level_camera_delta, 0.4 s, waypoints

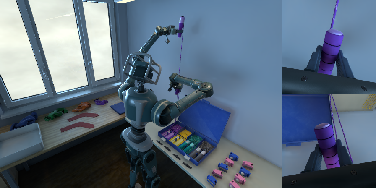R 341 557 1218, 38 78 50, -80 1 60, 30. L 341 58 1348, 92 4 39, -39 0 92, 30. Base. Camera 1064, -1 44 90, 100 1 0

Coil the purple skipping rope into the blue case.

R489656495476506519470 L503500497500500500470
